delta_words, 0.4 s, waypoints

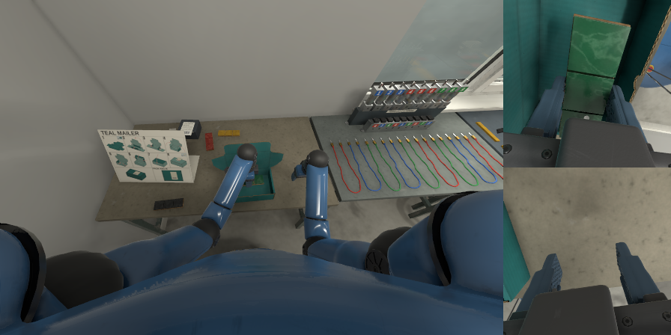R 245 741 402, -2 98 19, 100 0 10, 64. L -16 740 387, 0 100 0, 10 0 -100, 49. Base. Camera 858, 0 85 53, 100 0 0

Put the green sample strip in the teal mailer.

R right 0 L right 3 down 30 away 1 close 10 B500500500
